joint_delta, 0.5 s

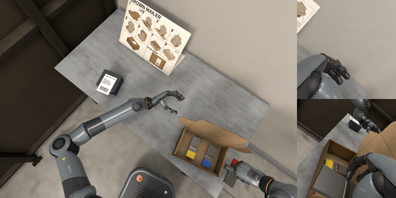R joints 1 94 -1 130 118 -56 -39, 433 -244 968, 0 4 -100, 32 95 4, 24, tips 17 19 111, 26 74 112, 6 45 64, -14 43 56. L joints 30 64 -36 104 136 -18 14, 614 107 981, -1 -98 -18, -100 1 -2, 62, tips 17 -7 124, 27 -86 124, 6 -87 124, -16 -86 121. Torso joints 628. Base. Camera 322 142 1827, 29 12 -95, 43 -90 1

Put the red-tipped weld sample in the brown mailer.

R713403290518393474576485t502512497i499489496m500500500r500500500 L501503500502501501502501t500500500i500500500m500500500r500500500 T498 B500500500
